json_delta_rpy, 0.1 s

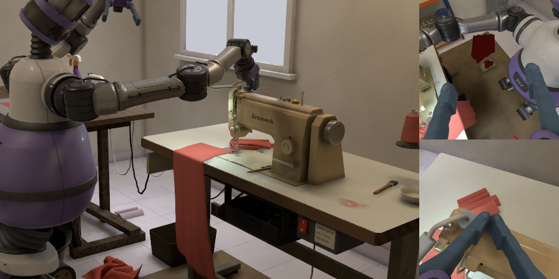R 789 -160 453, 64 29 -71, 19 -96 -22, 0. L 350 47 693, -34 -71 -62, -93 34 11, 100. Camera -627 -1694 799, 60 76 -26, 79 -62 2

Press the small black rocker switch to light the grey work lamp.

{"right": {"position": {"x": -0.9, "y": -9.4, "z": 3.5}}}
